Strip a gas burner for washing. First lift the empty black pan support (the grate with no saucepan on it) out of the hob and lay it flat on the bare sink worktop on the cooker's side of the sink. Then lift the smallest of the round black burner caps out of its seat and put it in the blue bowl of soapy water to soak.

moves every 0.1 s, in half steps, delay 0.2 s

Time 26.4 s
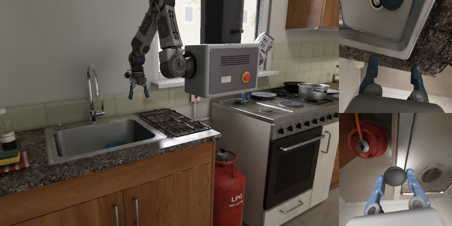C516 R623595634510599498569495572044e633498597 L460562527500600500587500550072e492457505

R424500490505548509500
R420500489505548509500
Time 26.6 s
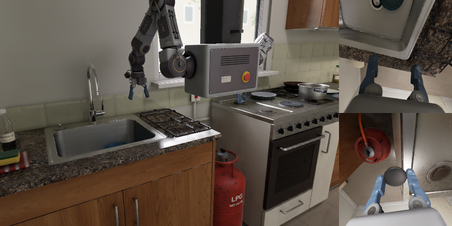C516 R617595633507600498578495562044e633498597 L460562527500600500587500550072e492457505

R423498491505542509500
R433498492502534508500
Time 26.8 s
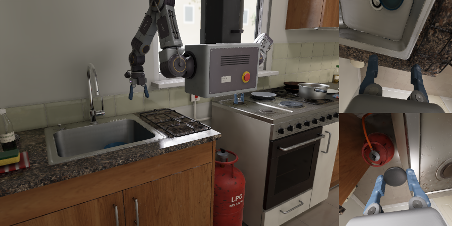C516 R611595633505600499586497551044e632499598 L460562527500600500587500550072e492457505

R457500494502520506500
R477500498
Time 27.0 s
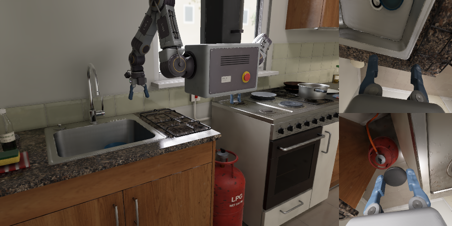C516 R605595632503600500591498541044e631499599 L460562527500600500587500550072e492457505

R492500500501504502500
hold
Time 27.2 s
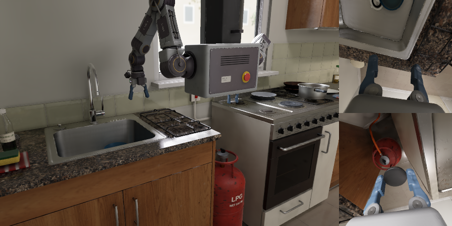C516 R602595631501600500593499536044e629499600 L460562527500600500587500550072e492457505

hold
hold
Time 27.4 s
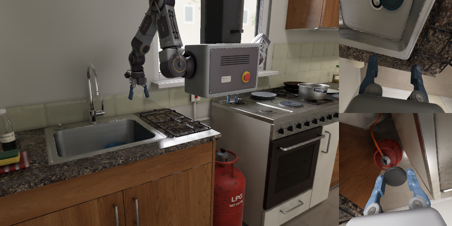C516 R601595631500600500594500535044e629499600 L460562527500600500587500550072e492457505

B500502502
B502507510
B504515521
R496500499 B505523532
